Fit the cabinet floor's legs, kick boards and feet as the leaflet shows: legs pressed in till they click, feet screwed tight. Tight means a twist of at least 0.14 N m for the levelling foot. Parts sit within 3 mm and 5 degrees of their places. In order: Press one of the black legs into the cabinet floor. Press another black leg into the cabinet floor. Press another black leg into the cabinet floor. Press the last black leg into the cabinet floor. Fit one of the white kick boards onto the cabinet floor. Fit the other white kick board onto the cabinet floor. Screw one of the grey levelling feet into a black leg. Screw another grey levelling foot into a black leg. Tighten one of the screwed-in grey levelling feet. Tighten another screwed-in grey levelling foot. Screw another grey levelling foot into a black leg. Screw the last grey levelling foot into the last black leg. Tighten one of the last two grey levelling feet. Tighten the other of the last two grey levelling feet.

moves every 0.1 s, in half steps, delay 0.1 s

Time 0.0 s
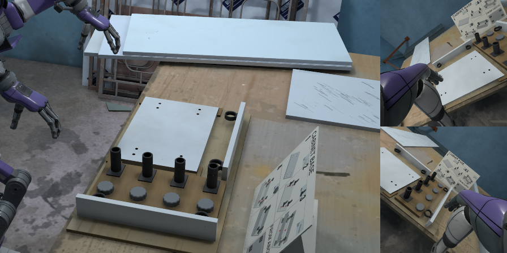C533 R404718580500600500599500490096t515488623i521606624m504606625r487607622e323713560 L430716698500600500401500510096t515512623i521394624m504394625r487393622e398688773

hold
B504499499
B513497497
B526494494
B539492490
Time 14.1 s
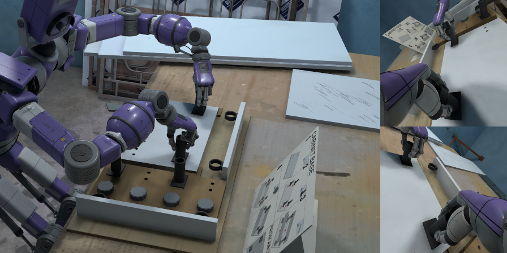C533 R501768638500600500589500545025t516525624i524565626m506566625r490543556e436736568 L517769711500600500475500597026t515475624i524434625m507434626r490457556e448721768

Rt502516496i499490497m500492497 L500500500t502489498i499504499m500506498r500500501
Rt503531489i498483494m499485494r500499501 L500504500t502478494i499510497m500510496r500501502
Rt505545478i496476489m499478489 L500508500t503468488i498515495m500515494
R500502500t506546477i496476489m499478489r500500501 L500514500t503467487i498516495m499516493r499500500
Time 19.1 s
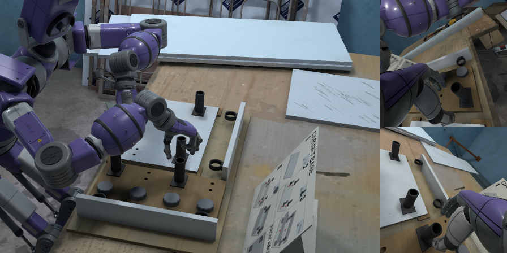C533 R501753607500600500589500547056t515511624i524582625m506582625r490540566e423728553 L455752622500600500478500597056t515489624i524418625m506418625r490460566e475711717

L477500468
hold
L500500500
hold
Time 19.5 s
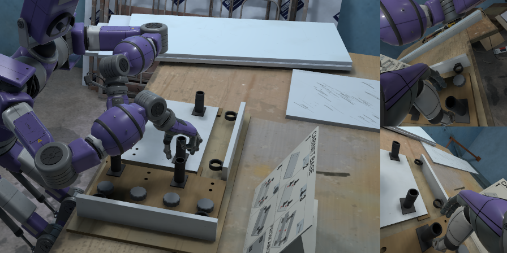C533 R501752607500600500588500547056t515511624i524582625m506582625r490540566e423728553 L452752618500600500477500597056t515489624i524418625m506418625r490460566e475711711

R502504499t500503500i499497500m500497500 L500504500t500497500i500503500m500503500
R502520499t500506500i499495500m500495500 L501520502t500495500i500505500m500505500
R501538502i500495500 L501538502t500495500i500505500
R501548502t500505500i500495500m500495500 L500548500t500495500i500505500m500505500
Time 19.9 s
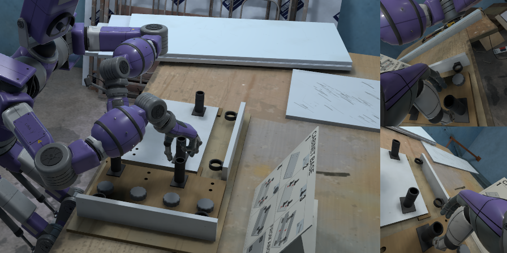C533 R501757607500600500588500547047t515516624i523578625m506578625r490540566e422730553 L452757618500600500478500597048t515485624i524422625m506422625r490460566e475714712

R500550500t500504500i500495500m500495500 L500550500i500505500m500505500
R499548498i500495500m500495500 L500548500t500496500i500505500m500505500
R500540500t500503500i500495500m500495500 L500540500i500505500m500505500e498520501
R500526500t500503500i500495500m500495500 L500526500t500497500i500505500m500505500
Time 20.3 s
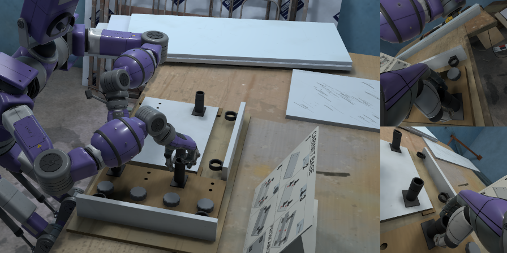C533 R501766607500600500588500547038t515519624i524573625m506573625r490540566e421733553 L452766618500600500478500597039t515481624i524427625m506427625r490460566e475719712

Rt500503500i500495500m500495500 Lt500497500i500505500m500505500
R500500500t500504500i500495500m500495500 Lt500497500i500505500m500505500
Ri500495500m500495500 Lt500496500i500505500m500505500
Rt500504500i500495500m500495500 Li500505500m500505500
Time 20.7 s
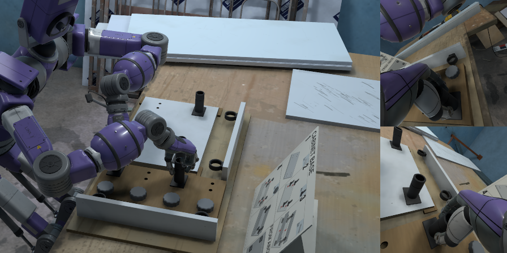C533 R501768607500600500589500547029t515523624i524567625m506567625r490540566e420734553 L452768618500600500478500597030t515478624i524433625m506433625r490460566e475720712

Rt500499500i500499500m500499500 Lt500496500i500501500m500499500
Rt500504499i500499499m500499499r500500499 Lt500498500i499502499m500501499
Rt501509498i499497498m500497498r500500497 Lt500494499i499504499m500503499r500500498
R498494501t501512497i499495498m500496498 L501496502t500492498i499506498m500506498r500500497
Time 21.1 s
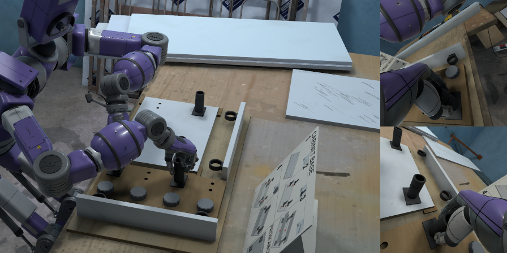C533 R501768607500600500589500547027t515523624i524566625m506565625r490540566e420734553 L452768618500600500478500597028t515477624i524434626m506434625r490460566e475720712

R497466507t501511498i499495499r500500497 L505470508t500494499i500504499m500504499
R497440509m500495499r500500497 L512448518t500492499i500505499m500504499r500500497
R497454509e509476499 L530456547r500500497
R498482504i499494499r500500497 L548482574t501491498i499505499m500504499
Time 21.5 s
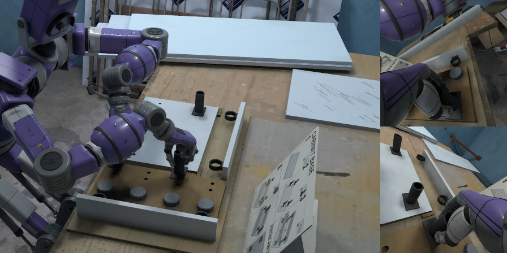C533 R500759609501600500588499547025t515525624i524566625m506565625r490540561e422731553 L455760623500600500477500597026t515476624i524435625m506435625r490460562e475716718

Rr500500497 L557496587r500499497
R499496506 L554500591m500505498e471496609
R485472531r500501497 L549502590r500499497
R468446561 L547502591t501490498r500499497
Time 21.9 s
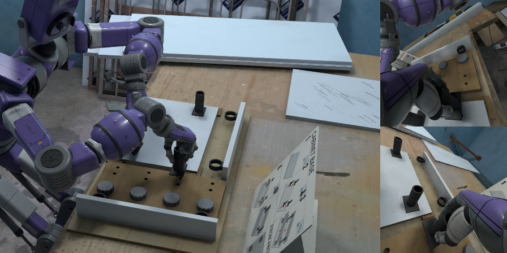C533 R500758610500600500589500546025t515525624i523565625m506565625r490540558e422730553 L465760640500600500478500597026t515476624i524435625m506435625r490459559e471716735

R460436574 L543502592
R455442574r500501499 L538502592i499506499r500499499
R449468571499498503500 L534500593t502490498r500499499
R441500571 L531500596t502489498e437494576
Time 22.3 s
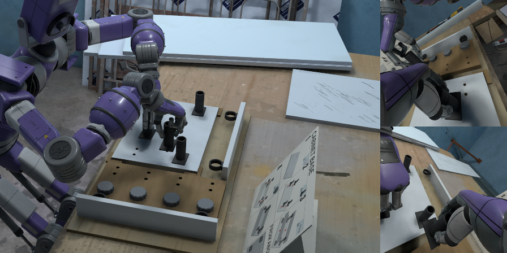C533 R490746626501600500588499547025t515524624i523565625m506565625r490542556e428725556 L474760660500600499478500597026t515476624i524436626m507435625r490458556e460717755

R436530563r500501499 L524502596i499506498e435492568
R430550557 L521502598
R427556552 L514500598
R427558545e501530509 L510502601
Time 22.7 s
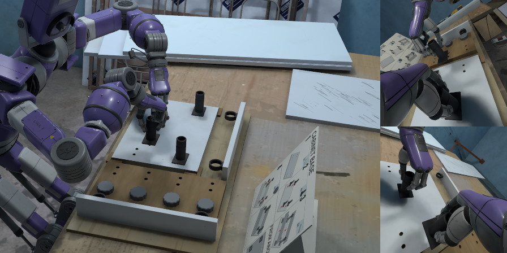C533 R476753639500600500588500547025t515524624i523565625m506565625r490543555e431728560 L479761682500600499478501597025t515476624i524436626m507435625r490457555e446716771

R442554533e498528504 L506502601
R462550522 L504502602
R483530511 L503502600
R495510503 L499504598
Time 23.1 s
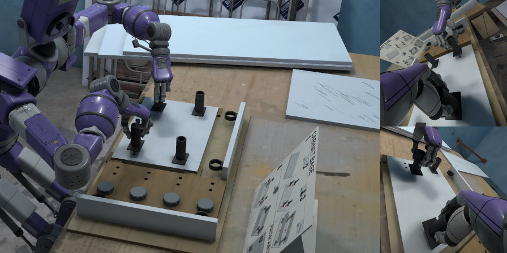C533 R464764646500600500588500547025t515524624i523565625m506565625r490543555e431735562 L480761704500600499478501597025t515476624i524436626m507435625r490457555e429715781

L498514578
L498524552
L499518524
L500506507
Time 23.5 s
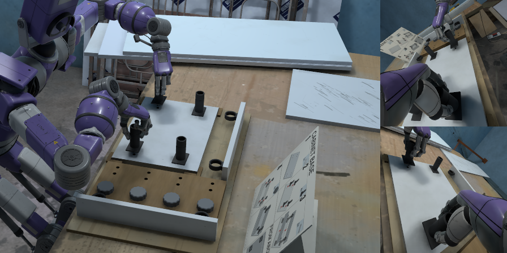C533 R464765646500600500588500547025t515524624i523565625m506565625r490543555e430736562 L480764719500600500478500597026t515476624i524436626m507435625r490457555e418714785

L500500500
hold
L500500500500498500500
R502506499 L501506497
R503510501 L501510494500496500500
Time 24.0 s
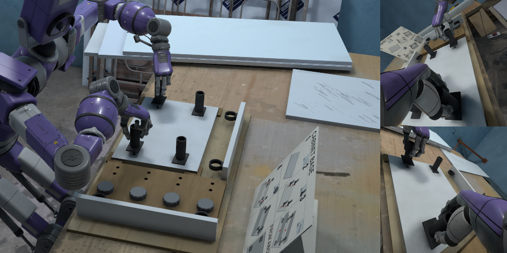C533 R464765646500600500588500547025t515524624i523565625m506565625r490543555e430736562 L480765719500600500477500597025t515476624i524436626m507435625r490457555e417714785

R503508501
L500502500
R500504500 L500504500
R500508500 L500510500
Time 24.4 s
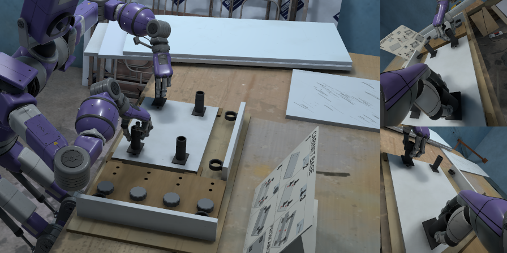C533 R465766646500600500588500547025t515524624i523565625m506565625r490543555e430737562 L480766719500600500475500597025t515476624i524436626m507435625r490457555e417714785

R500510500 L500512500
R500510500 L500510500
hold
hold
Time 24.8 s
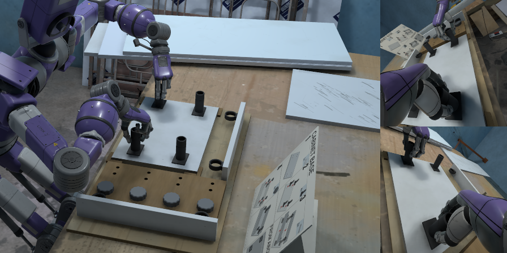C533 R465768646500600500588501547025t515524624i523565625m506565625r490543555e430738562 L480768719500600500475500597025t515476624i524436626m507435625r490457555e417714785

hold
Rt501521494i499489497m499490496r500500502 L500504500t502477493i498511496m499510496r500500501
R500502500t503536485i498482493m499482491 L500508500t504462484i497519493m499518492r500501502
Rt505544479i497477491m499478489 L500514500t506454477i496523490m499522489r500500501
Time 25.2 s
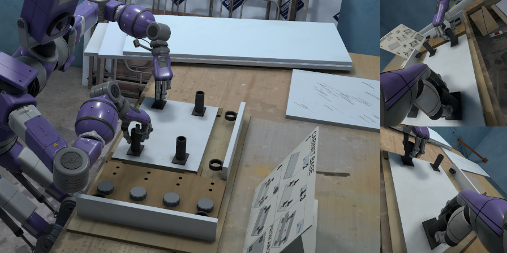C533 R465768646500600500588500547024t515526624i524564625m506564625r490543557e429738562 L480769719500600500475500597024t515475624i524436625m506436625r490457556e417714785

R500502500m499479489r500500499 L500518500t506455478i497524490
R500504500t505544478i496476490m498477488 L500524500i497525490m497523489r500499499
R500504500500500500500t505544478 L498530501
L496530500i493522491m493522490
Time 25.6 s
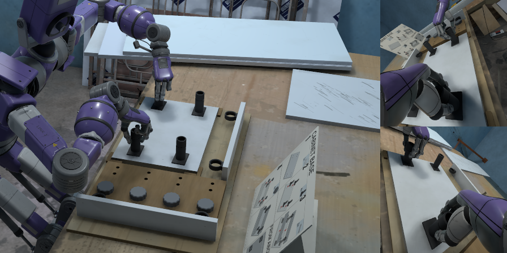C533 R465769646500600500588500547023t516526624i525564625m509564625r490543556e429738562 L481770718501600499475501597023t518475624i527438625m512436624r490457556e418714785

R499506503
R499514503 L498516501
R501520502 L500502500
R498526501 L501494497
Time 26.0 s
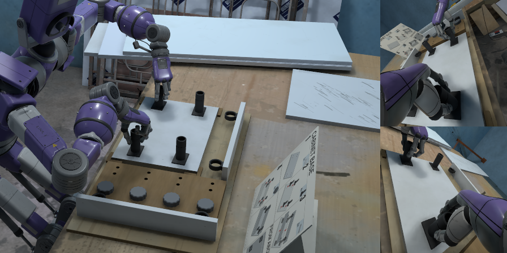C533 R465769645501600500589499546023t517525624i525563625m510564625r490543556e429739562 L480770719500600500475500597019t516474623i527438625m500441624r490457556e417714785

R498532501t505546477m495478489 L501490497
L501490497
hold
R497516502 Lt505457478i493524490m506518490
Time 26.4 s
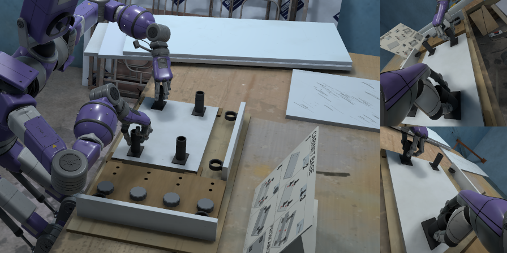C533 R465770646501600500589499546023t517524624i525562624m510563624r490543556e428739561 L480770719500600500475500597019t516473624i527437625m499440624r490457556e417714785

R497506502
R497498502 Lm503520488
R497492502 Lm497524486
R498492501 L496492498
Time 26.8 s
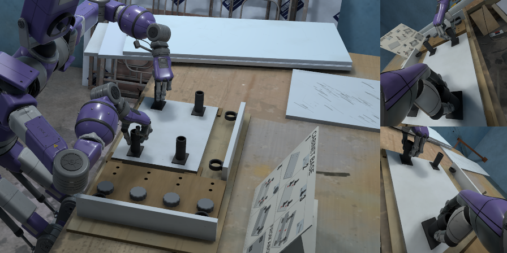C533 R465770645499600500589501547023t516524624i525562625m510563625r490543556e429739562 L481770719500600500475500597023t519475624i525436626m510437626r490457556e417714785

hold
hold
Li496524490m497525485
Rt503537486i496483494m496483492 Lt501465487i497519493m497519490
R499498503t501513497i499494498m498494498 L499496498t500487497i499506498m500507497
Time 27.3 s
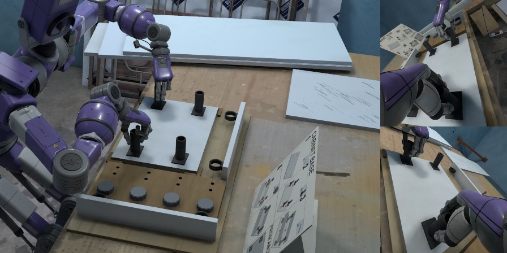C533 R465769645500600500588500547023t516524624i525563625m510563625r490543556e429739562 L480769719500600500475500597023t518474624i524436626m507437625r490457556e417714785

R499500503t500499500i500501500m501500500 L499500498t501501500i500499500m503499501
Rt500499500m501502500 Lt501501500m502498501
R498494501t500499500i500502500m501503500 L499492498t500501499i500498500m501497500
R500466500t500499500i500502500m501502500 L500466500t500501499i500497500m501497499
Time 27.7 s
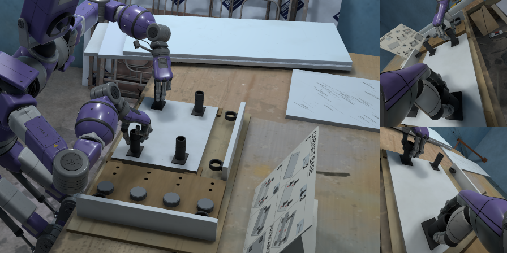C533 R465769646500600500588500547028t516521625i525564625m510565625r490543556e429739562 L480769719500600500475500597027t518478625i524434626m508436626r490457556e417714785

R503436493500498500500t500497500i500506500m500506500r500499502e514456496 L503440498t500503499i500495500m500494499r500501501
R516430470500492500500t500493499i499510500m498510500r500499505 L520430483500490500500t498507500i500491500m499490500r500501505
R532442443500482500500t499496500r500499505 L541438464500480500500t497507500m499491500r500503507
R543468420500474500500t499499500m497505500r500499506 L559464448500472500500t497503501m499495500r500502507
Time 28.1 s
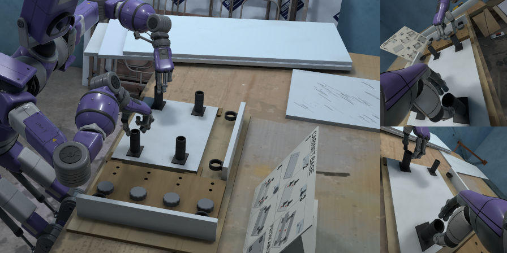C533 R466758643500600500587500549037t516518624i525570625m510571625r490542558e430732560 L482758717500600500472501596038t518482624i524429626m508429625r490458558e419714785

R550492404500470500500m498501500r500499505 L570488438500466500500t499499501m499498500r500501505e574502471
R547506400501470502500r500499504 L572500434500464500500t500497500r500500503e576500463
R541508402500470500500m499500500 L570500435502466499500e574498459
R533510400499470498500r500500501 L570502438500466500500
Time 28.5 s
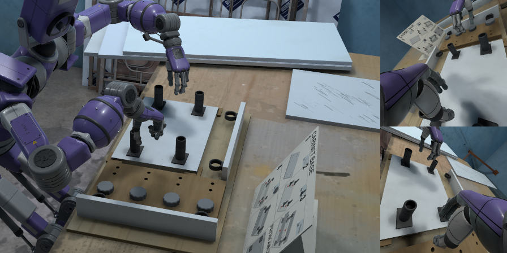C533 R476754624499600500575500567043t515517624i524575625m507576625r490541565e417728549 L496754704500600500451500587044t515484625i524424626m507424625r490459565e434714778

R525512395500468500500r500500501 L573504436499464498500
R518512395500468500500 L572508434501464497500
R509512396499468498500 L571512437501464497500
R501510395499468498500 L571514437501464497500e562498434
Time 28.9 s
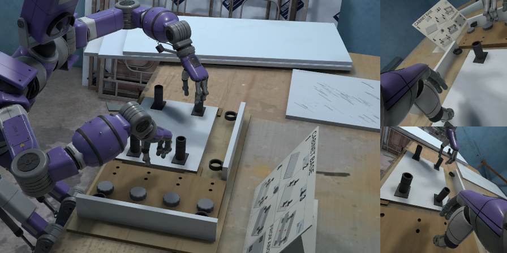C533 R482757602500600501557500582043t515517624i524575625m506576625r490540566e409728545 L512754690499600500430500571043t515482624i524424626m506424625r490459566e450714767

R494512392498468501500 L571516437502464499500e561494425
R487512392498468501500 L571514437502464499500
R482512395499470498500 L571516437501466497500
R482510409499474498500 L571518437499466498500
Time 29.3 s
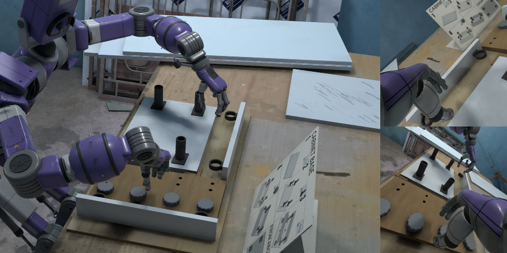C533 R481759578500600501536499593043t515517624i524575625m506576625r490540566e406728544 L527757677499600500413499550043t515482624i524424626m506424625r490459566e464714751

R484508424498478501500 L571518437501464497500
R493504459 L561516446501470497500
R498502489498496501500 L548512460502476499500
R500500500 L526508478502486499500
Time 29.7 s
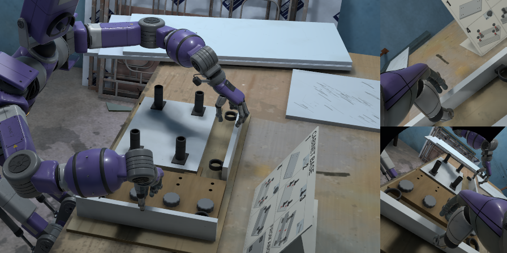C533 R478761562500600501522499598043t515517624i524575625m506576625r490540566e406728543 L542760663500600500404500527043t515482624i524424626m506424625r490459566e472715730

hold
hold
hold
hold
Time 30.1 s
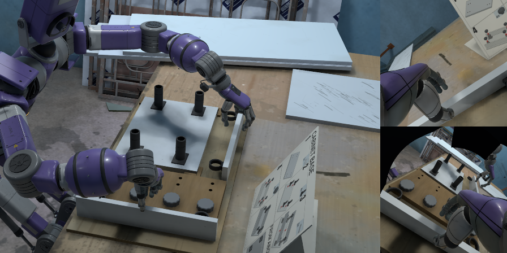C533 R478761562500600501521499598043t515517624i524575625m506576625r490540566e406728544 L545761661500600500402500521043t515482624i524424626m506424625r490459566e474715725

hold
L503526501t500496501i500507500m500505500e498508501
L503552501e501518497
L501562502t500496500i499507499m500505500e501526497
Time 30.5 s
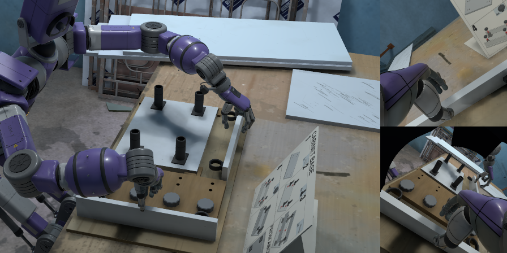C533 R478761562500600500521500598043t515517624i524575625m506576625r490540566e406728544 L546766661500600500402500521036t516480625i524429626m506428625r490459566e474717725

L501556502t499495500i499508500m500505500e497526502
L500534500t499494500i500506500m500505500
L500510500i500505500m500505500
Lt500494500i500507500m500506500
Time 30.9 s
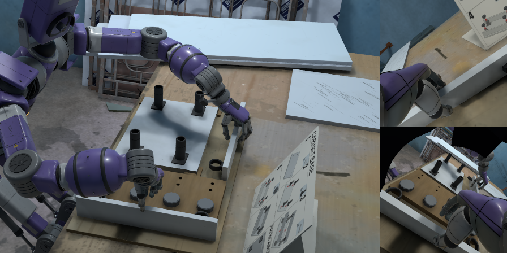C533 R478761562500600500521500598043t515517624i524575625m506576625r490540566e406728544 L546774661500600500402500521025t515475625i524436626m506433626r490459566e474721724

Lt500494500m500506500
L500500500t500494500i500507500m500506500
Li500500499m500506500
Lt500500499m500506500
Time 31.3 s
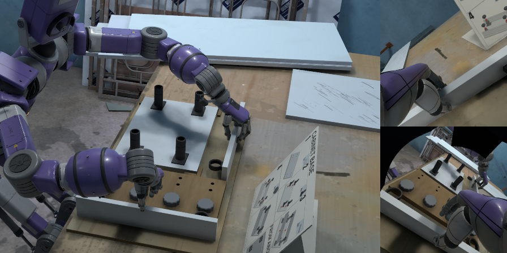C533 R478761562500600500521500598043t515517624i524575625m506576625r490540566e406728544 L546774661500600500402500521015t515470625i524441627m506440626r490459566e474721724

Lt500494498i499506498m500502499
Lt501485496i499511498m499505497r500500498
Lt502477493i498513497m499508495r500500497
Lt503475491i497514495m499510495
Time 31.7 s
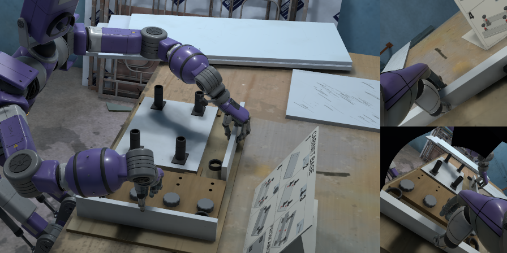C533 R478761562500600500521500598043t515517624i524575625m506576625r490540566e406728544 L546774661500600500402500521012t515469625i525442626m506441626r490459565e474721724

Lr500500497
Lr500500497
Lt502477492
Li497515494r500499497
hold
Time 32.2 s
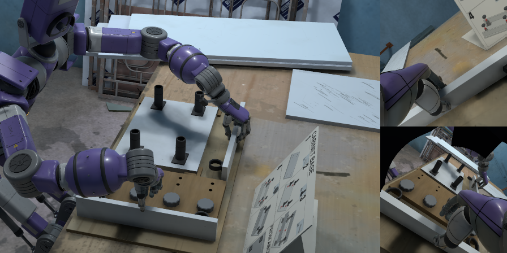C533 R478761562500600500521500598043t515517624i524575625m506576625r490540566e406728544 L546774661500600500402500521011t515468625i524442626m506441625r490459560e474721724

L498486501
L497460502r500499498
L487436506499500503500
L467424515500500507500
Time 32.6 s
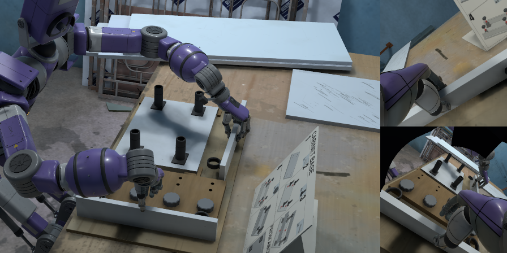C533 R478761562500600500521500598043t515517624i524575625m506576625r490540566e406728544 L545771661500600500402500521011t514468625i524442626m506441625r490458558e474720725

L448430522501500509500t504477492r500499499e492460539
L434442531502500511500e489464545
Re498492497 L426458533503500512500e481474548
L425468534503498512500e480482551
